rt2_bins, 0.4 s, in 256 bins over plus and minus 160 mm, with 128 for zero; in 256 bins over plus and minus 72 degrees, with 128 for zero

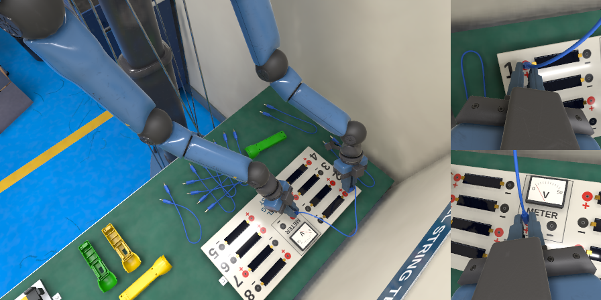R 579 111 78, 60 30 -74, 45 -89 1, 12. L 628 327 77, 48 -12 -87, -23 -97 0, 12. Base. Camera 629 -198 1011, -35 25 -90, 59 81 -1

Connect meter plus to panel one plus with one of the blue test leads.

0 127 127 121 128 128 128 255 128 126 121 126 128 128 255 128 128 128
